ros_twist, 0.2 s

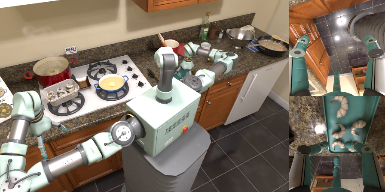R 323 -579 976, 0 0 -100, -72 -69 0, 50, tips 0 -33 146, 28 16 146, -28 16 146. L 297 430 1159, 0 0 -100, 0 -100 0, 142, tips 0 82 147, 71 -41 147, -71 -41 147. Base. Camera -360 464 1930, 53 -49 -69, -67 -74 2

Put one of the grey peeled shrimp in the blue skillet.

right_twist: {linear: {x: -0.003, y: 0.004, z: -0.031}, angular: {x: 0.00, y: 0.00, z: 0.00}}
right_gripper: {position: 0.039}
right_thumb: {thumb_x: 0.000, thumb_y: 0.018, thumb_z: 0.000}
right_index: {index_x: -0.007, index_y: -0.001, index_z: 0.000}
right_middle: {middle_x: 0.005, middle_y: 0.000, middle_z: 0.000}
left_twist: {linear: {x: 0.000, y: 0.000, z: 0.000}, angular: {x: 0.00, y: 0.00, z: 0.00}}
left_gripper: {position: 0.142}
left_thumb: {thumb_x: 0.000, thumb_y: 0.000, thumb_z: 0.000}
left_index: {index_x: 0.000, index_y: 0.000, index_z: 0.000}
left_middle: {middle_x: 0.000, middle_y: 0.000, middle_z: 0.000}
cmd_vel: {linear: {x: 0.000, y: 0.000}, angular: {z: 0.00}}
